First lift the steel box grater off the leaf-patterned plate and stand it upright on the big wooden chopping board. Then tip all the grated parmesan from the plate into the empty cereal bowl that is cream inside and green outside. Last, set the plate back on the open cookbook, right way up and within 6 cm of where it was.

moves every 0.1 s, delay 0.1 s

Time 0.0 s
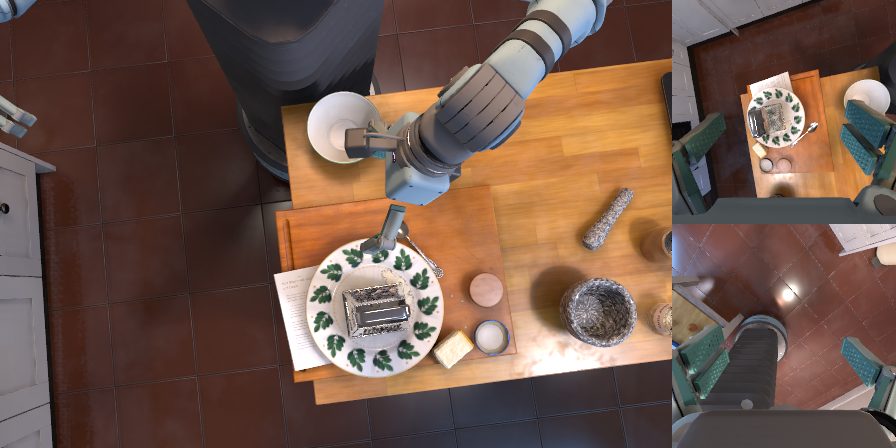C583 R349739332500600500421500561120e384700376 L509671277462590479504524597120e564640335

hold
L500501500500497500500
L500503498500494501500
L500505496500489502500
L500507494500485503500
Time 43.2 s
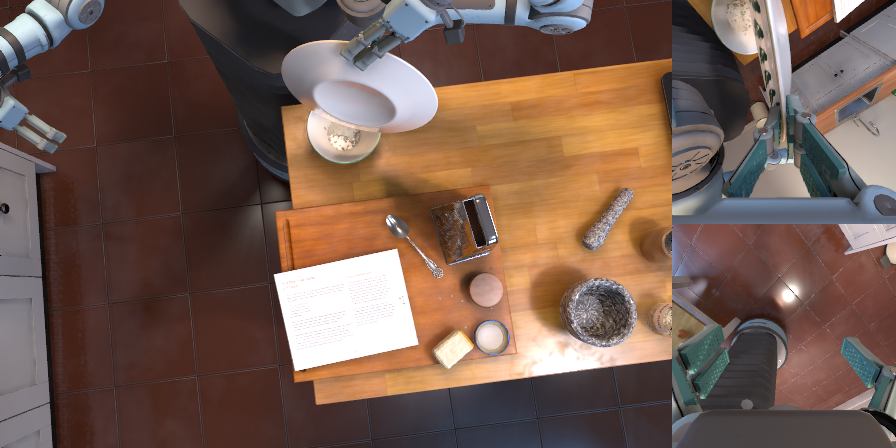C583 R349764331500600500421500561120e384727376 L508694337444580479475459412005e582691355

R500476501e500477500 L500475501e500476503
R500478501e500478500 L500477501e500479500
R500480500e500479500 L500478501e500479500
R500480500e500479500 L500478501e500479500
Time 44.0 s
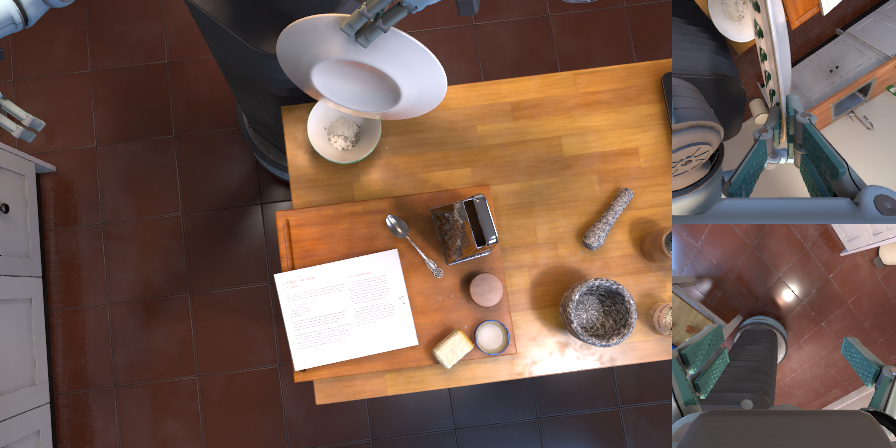C583 R349744331500600500421500561120e384706376 L508673337444580479475459412005e582669357

R500482501e500481501 L500481501e500483493
R500488500e501485501 L500487501e500490488
L501494500
hold
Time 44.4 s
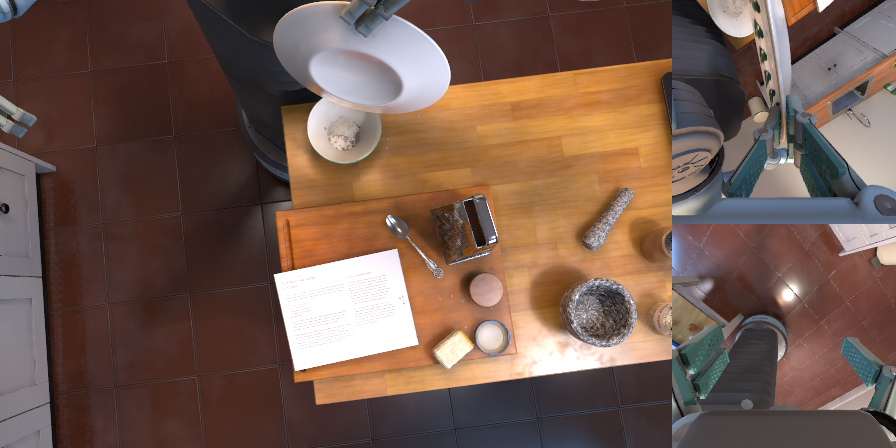C583 R349739331500600500421500561120e384700376 L508668337444580479475459412005e582665354

hold
hold
hold
L497496496501498501500
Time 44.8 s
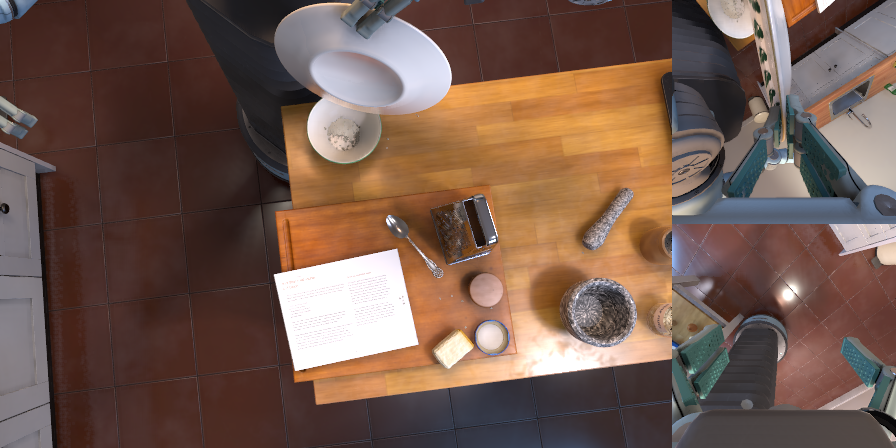C583 R349739331500600500421500561120e384700376 L508668337444580479475459412005e582665353

L493495489503496501500
L488494480505494502500
L483493472508491503500
L478494464511489504500
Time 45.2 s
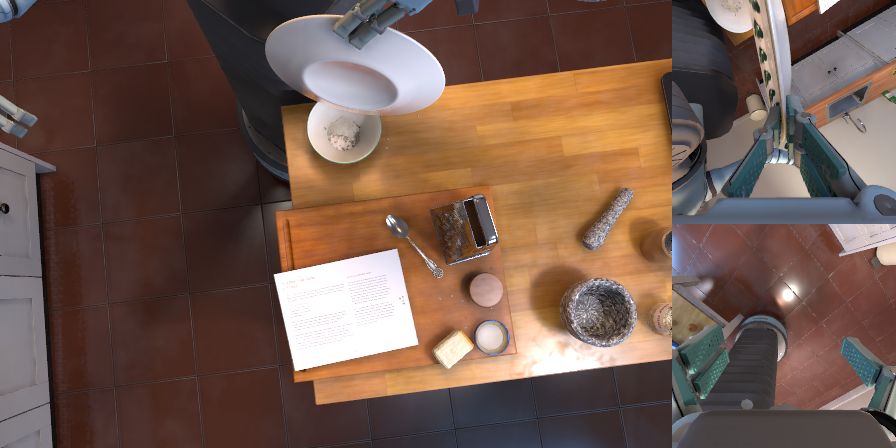C583 R349739331500600500421500561120e384700376 L504667329444581482482467407005e580660350

L475497458512487504500
L474502457513487504500
L475507459513487504500
R500499501 L475511460514487504500
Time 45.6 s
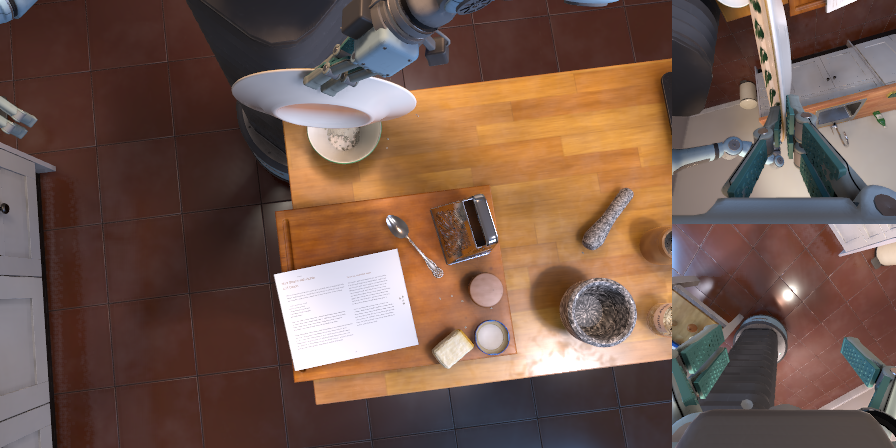C583 R349739331500600500421500561120e384700376 L495668314442581489497485401005e575652345

L476514462514488504500
L476518463515487504500
L476520465514487504500
L477521466514487505500
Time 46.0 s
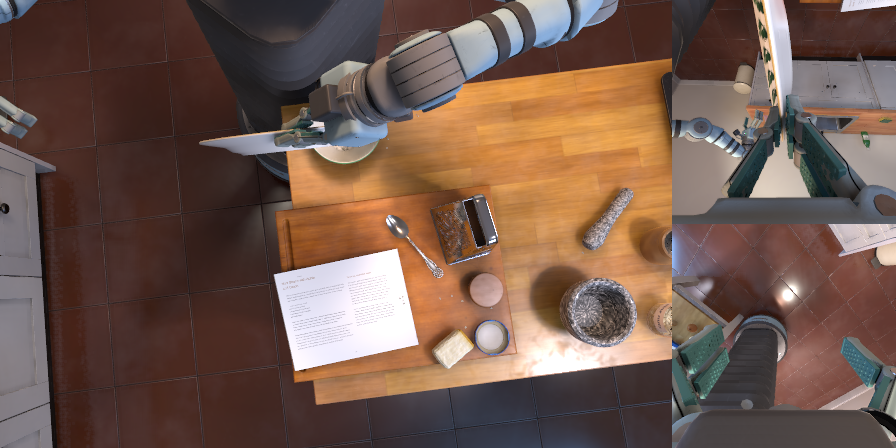C583 R349739331500600500421500561120e384700376 L484676296438578498516510402005e566644333

L479521468513487505500
L481521468513486505500
L481522467513485505500
L482522467512484506500
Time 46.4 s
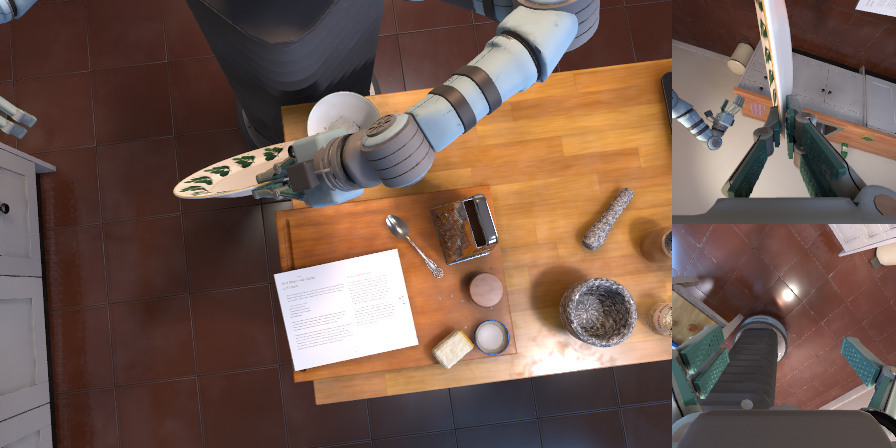C583 R349739331500600500421500561120e384700376 L476685283432574500530527409005e559642327

L484522467511484506500
L487524468511484507500
L490526468510484507500
L492529470510484508500
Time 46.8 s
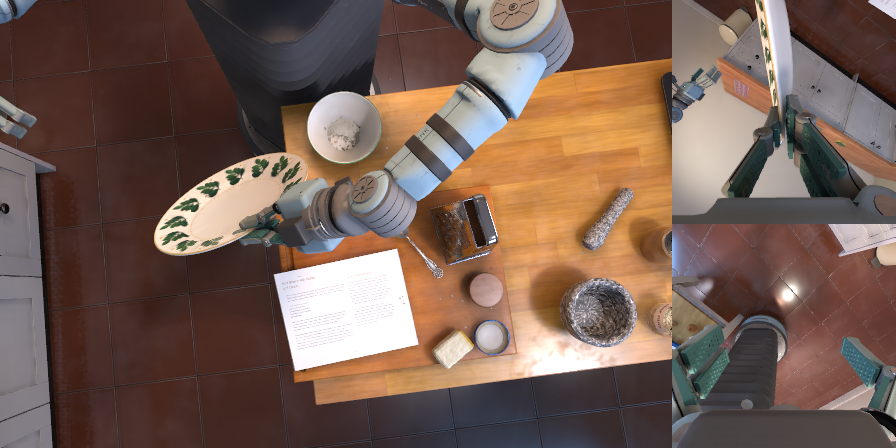C583 R349739331500600500421500561120e384700376 L470696270426567495545544422005e551642318

L495530472510485508500
L500531476510485509500
L504531479509485510500
L509531482509485511500
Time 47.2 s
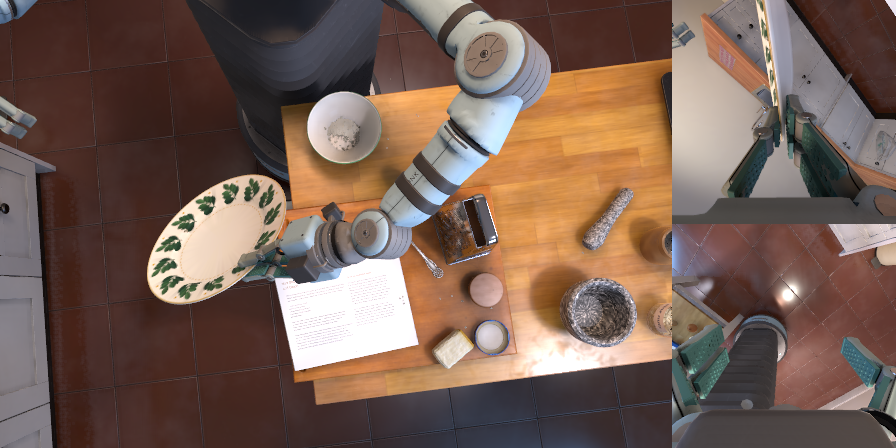C583 R349739331500600500421500561120e384700376 L468711257419557484554561442005e547651310

L513529485509486511500
L516527489508486512500
L517524492507486512500
L518522495507486513500
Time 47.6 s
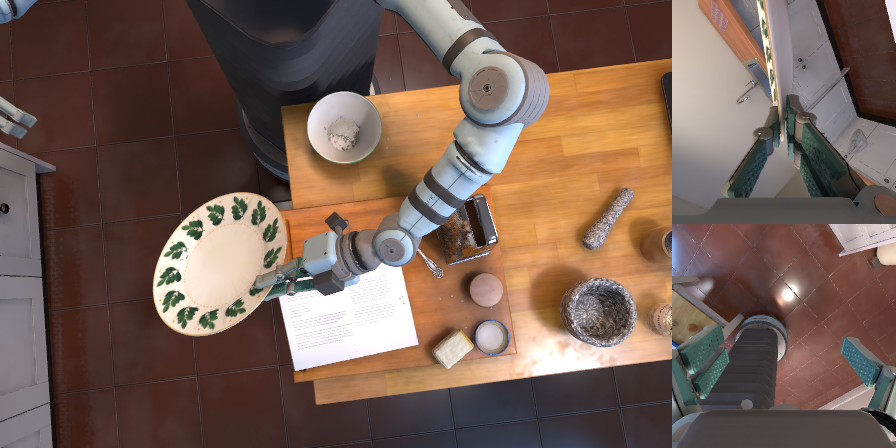C583 R349739331500600500421500561120e384700376 L473722252416547472554572457005e550659308

L519520497507486514500
L519517499505486514500
L519514501504486514500
L519511502504487514500
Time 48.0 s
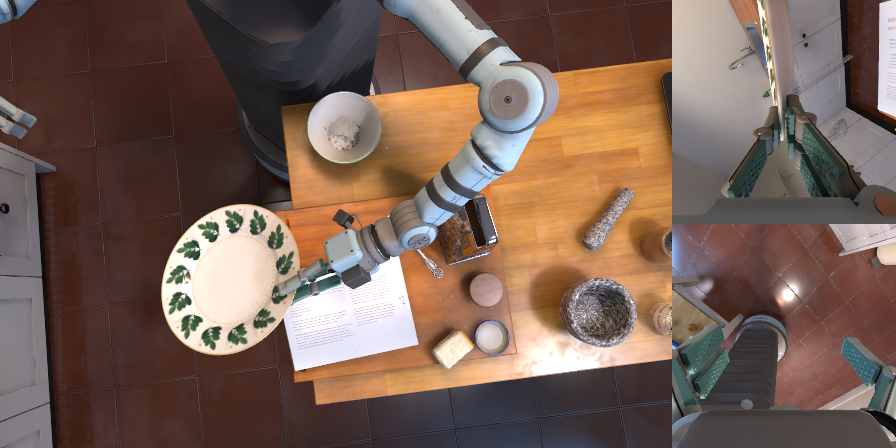C583 R349739331500600500421500561120e384700376 L482731250417532454547585474005e561676313

L519510502503486515500e519533517
L518509503502486515500e510519510
L519509503502485513500e505510506
L520509502502485511500e507514510
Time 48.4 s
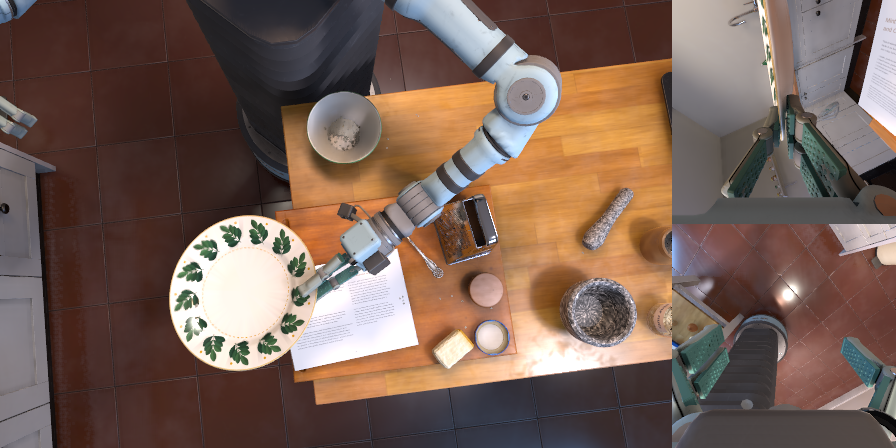C583 R349739331500600500421500561120e384700376 L490736250425518437535593486005e567687319

L520509502502484510500e512528520
L521510502502484510500e512535525
L521509501501484510500e509536526
L522510500500483509500
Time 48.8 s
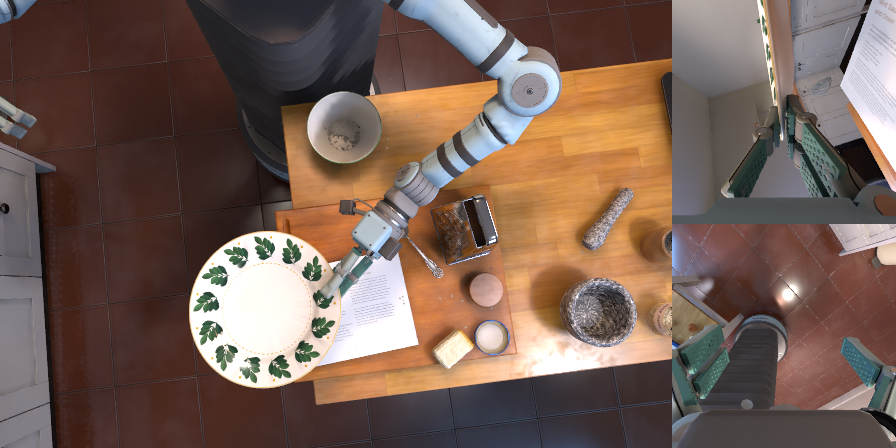C583 R349739331500600500421500561120e384700376 L498741250439514422528596495005e570695326

L521510499500483509500
L520511497500483508500
L518512496500483507500
L516512494500482506500
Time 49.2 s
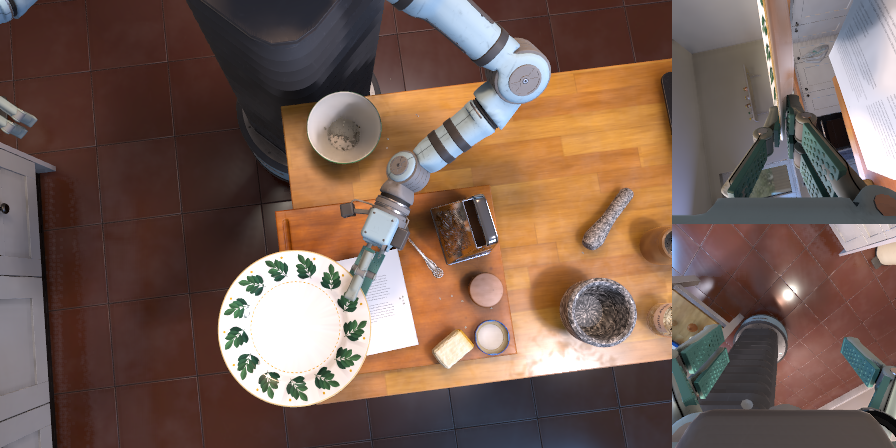C583 R349739331500600500421500561120e384700376 L508746248461511408521598503005e571710336

L514510493499482505500
L512508490498482505500
L510506488498482504500
L508503485497482504500
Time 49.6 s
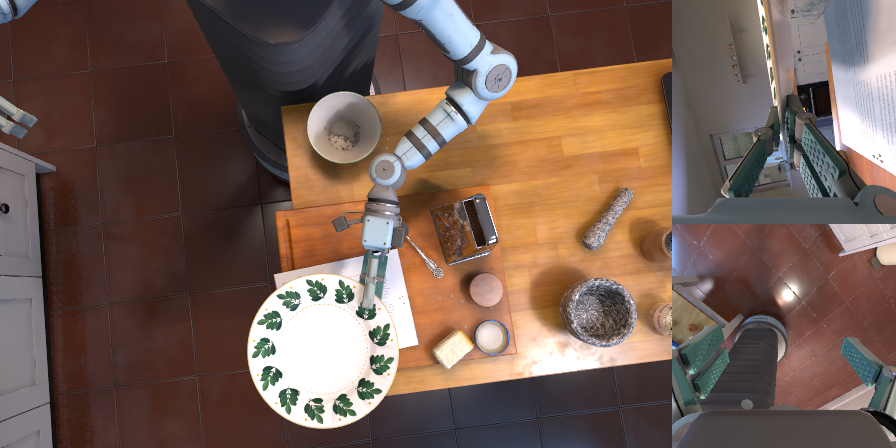C583 R349739331500600500421500561120e384700376 L515752244492511401514598510005e559731343

L506499482496482503500
L503495481496483503500
L499493482496483502500
L495493485497482502500
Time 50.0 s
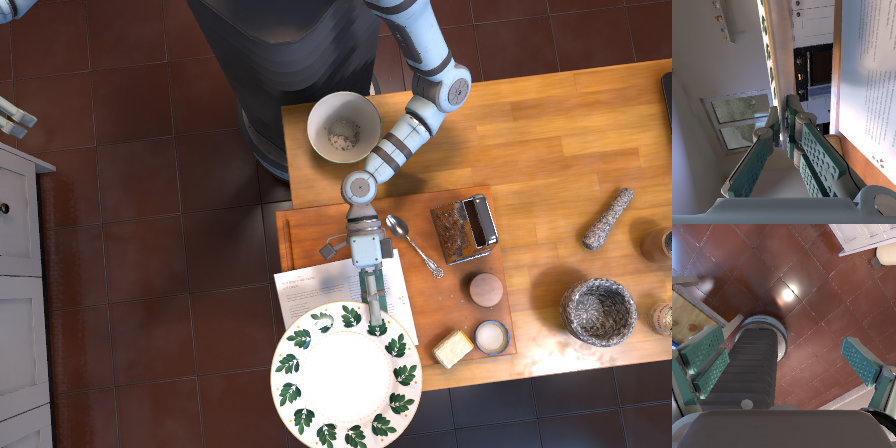C583 R349739331500600500421500561120e384700376 L517753237516510402510599512005e547740342

L490495490499482503500
L485496497501483503500
L482497502501484502500
L482497508501485502500
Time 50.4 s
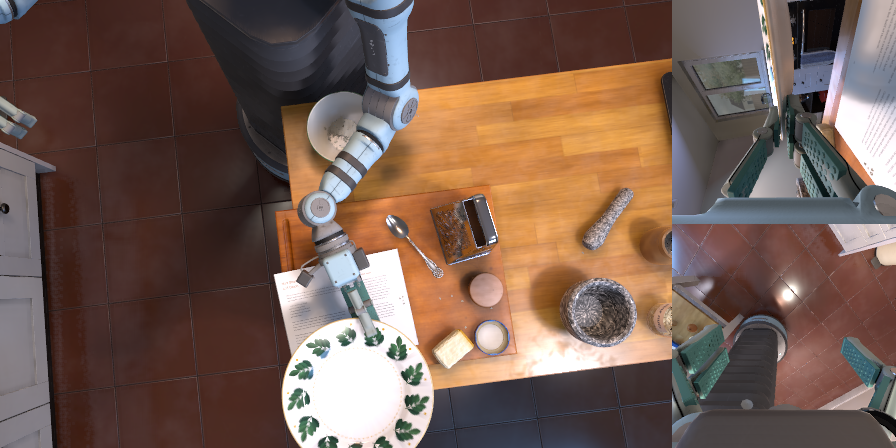C583 R349739331500600500421500561120e384700376 L513753233544515411504598518005e524746335

L484498513501488502500
L489499514500491501500
L494499511499494501500
L498498506
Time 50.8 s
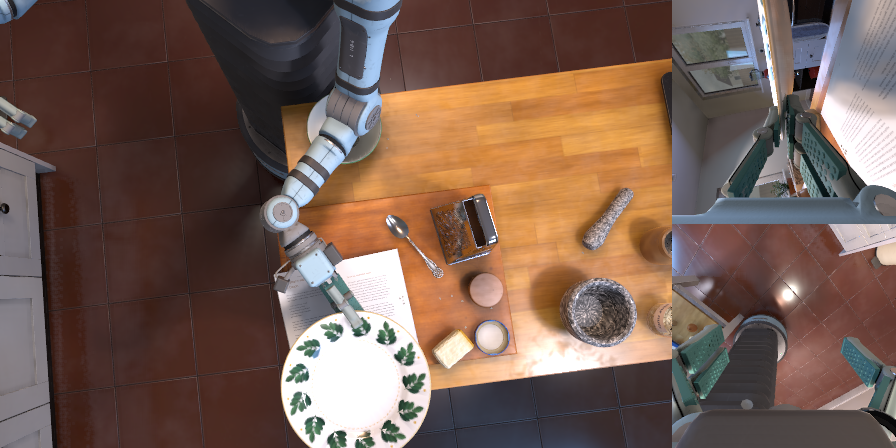C583 R349739331500600500421500561120e384700376 L507754238559520422498597523005e506746333

hold
L501497501
L500497501496499499500
L500497502
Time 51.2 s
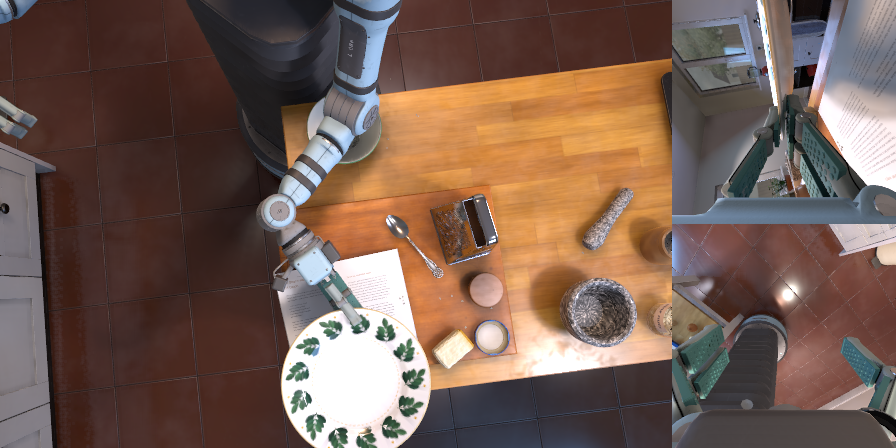C583 R349739331500600500421500561120e384700376 L507754238559520422497597523005e506746333

hold
L500498502
hold
L500498501497500500500
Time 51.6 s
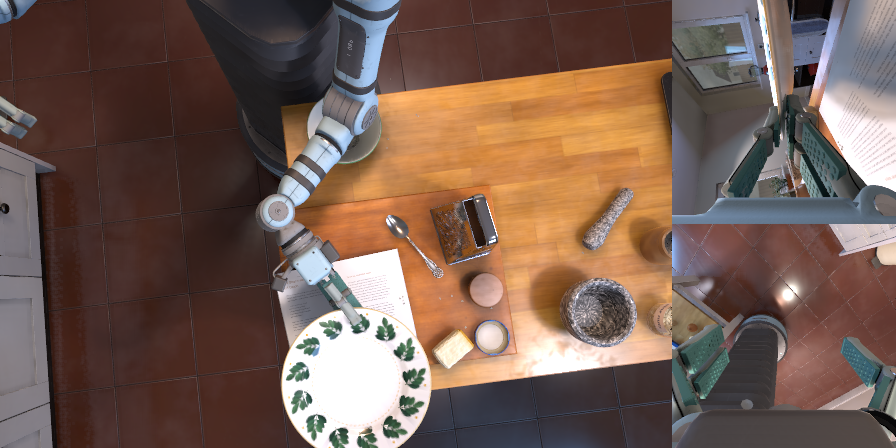C583 R349739331500600500421500561120e384700376 L506754238560519422498597522005e506746333

hold
hold
L498498505497498500500
L497498510497495500500
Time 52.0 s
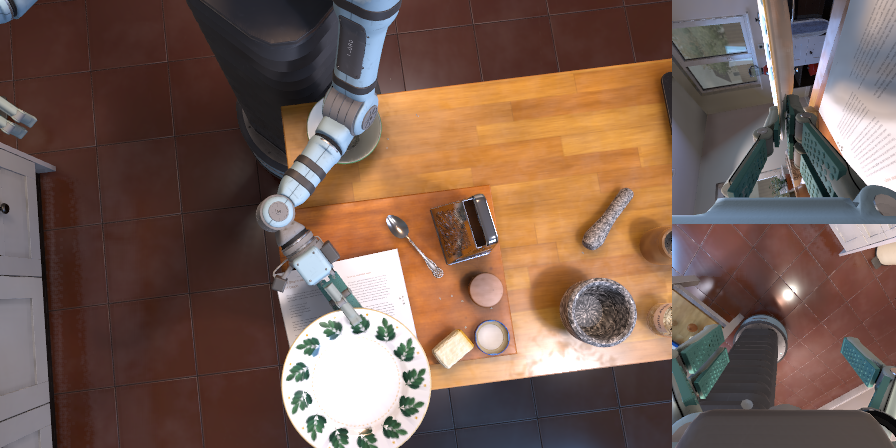C583 R349739331500600500421500561120e384700376 L506754238560519422497597522005e506746333

L496500517498492500500
L496501524498490499500
L497503532498487499500
L498504537497484499500
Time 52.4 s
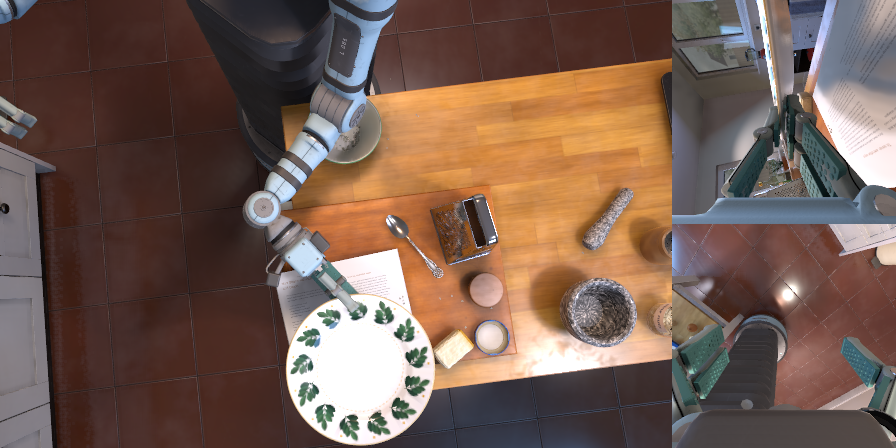C583 R349739331500600500421500561120e384700376 L505755245570519431495598522005e500746334

L497505538496484499500
L495506537495485498500
L494509532496488498500
L494511527496490498500
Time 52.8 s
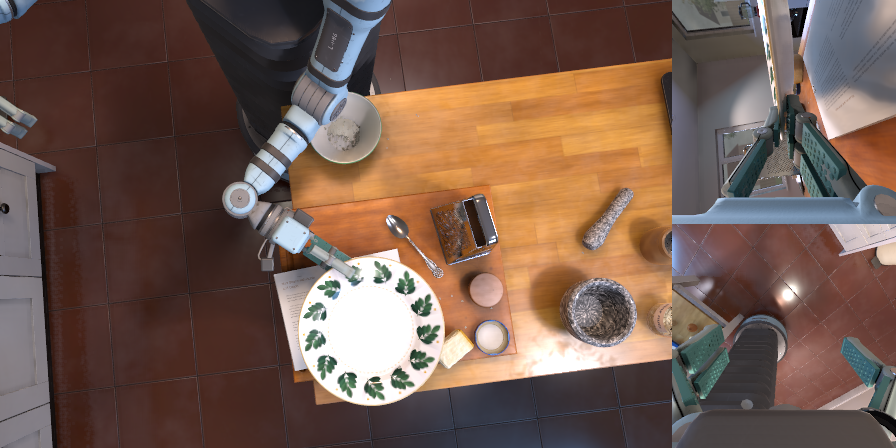C583 R349739331500600500421500561120e384700376 L503758260584516449492598517005e492745338

L496514518497494499500
L498515510498497500500
L500516504
L501515502499499500500
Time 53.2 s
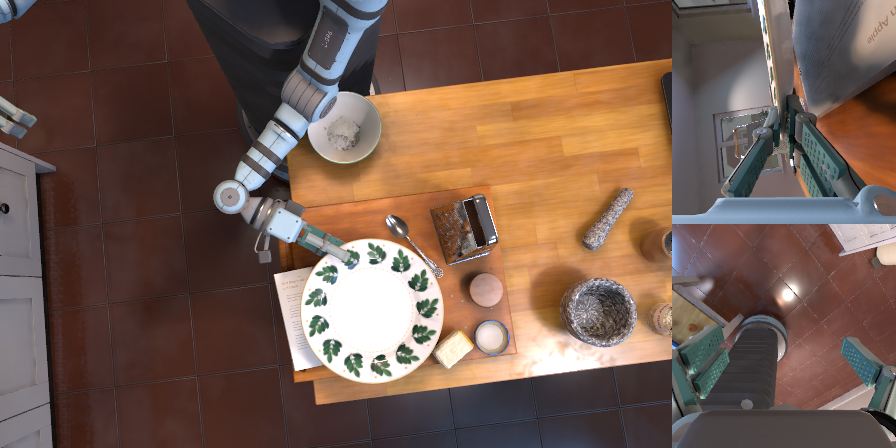C583 R349739331500600500421500561120e384700376 L501764267588515455491598515005e487744339

L501512501500500501500
L500509501501500502500
L500506501500500501500
L500504501499500500500
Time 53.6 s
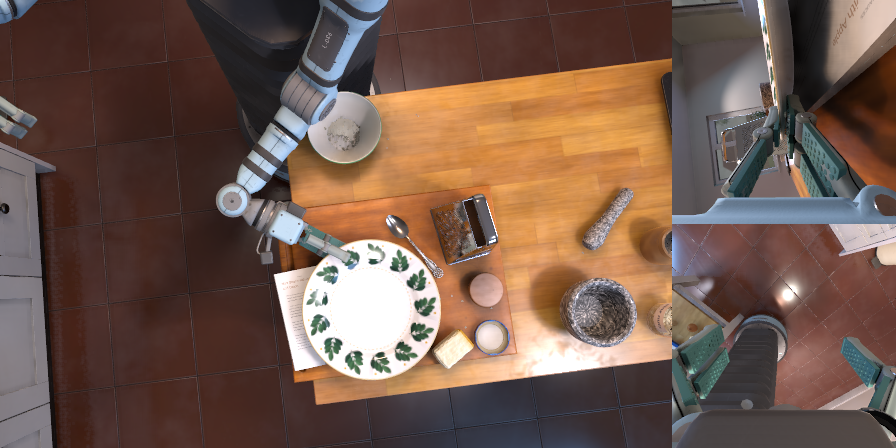C583 R349739331500600500421500561120e384700376 L501770267588519456488597519005e487743338

hold
L500500501501500500519
hold
hold
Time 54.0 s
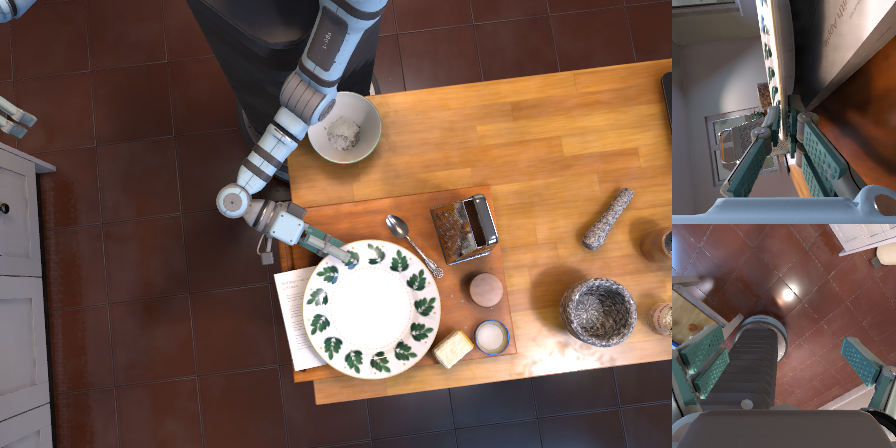C583 R349739331500600500421500561120e384700376 L501771267588520457487597520014e487743337

hold
L500500501
hold
hold
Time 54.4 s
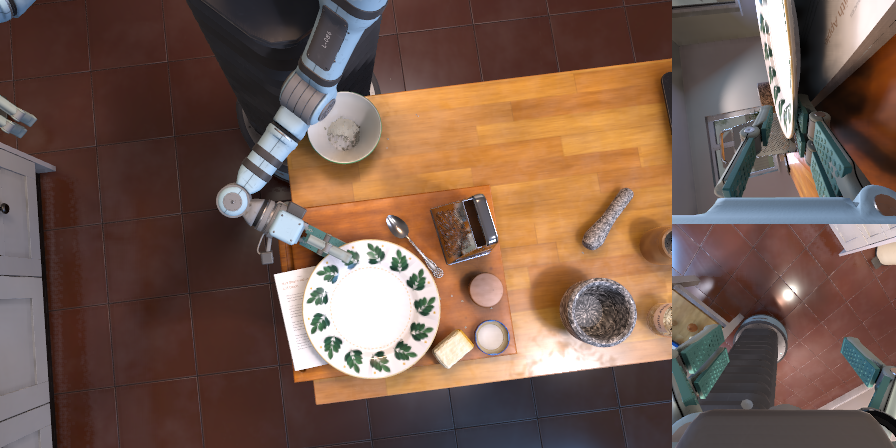C583 R349739331500600500421500561120e384700376 L501771267588520457488597520025e487743337

L495500504
L489499507
L482499511
L477497513500500500504
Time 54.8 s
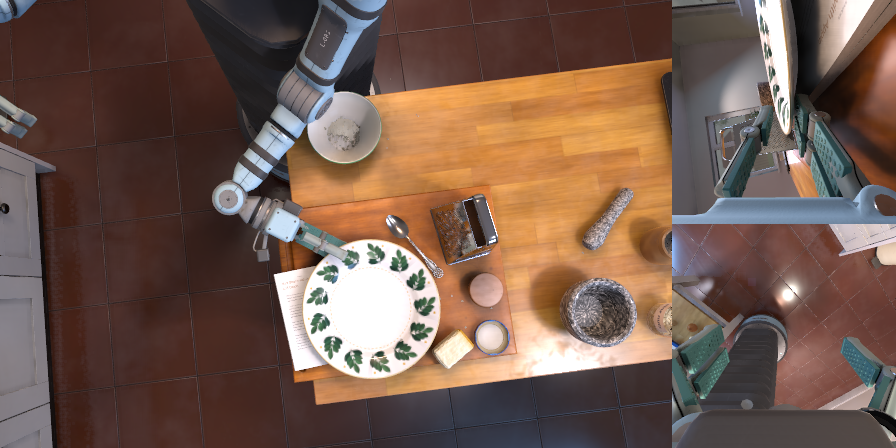C583 R349739331500600500421500561120e384700376 L498771268588520457488597520025e485743338

L474493510502502503500
L472486503504505506510
L476480495505507508500
L481475489506509510507
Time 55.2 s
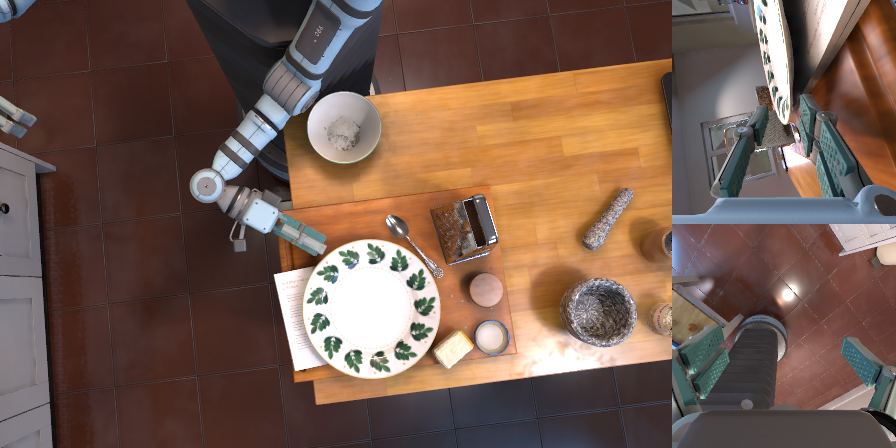C583 R349739331500600500421500561120e384700376 L487767271584527454483596524036e479742341

L485473486507509511500
L486474487507509510503
L489480490505507507500
L492486493503505505500
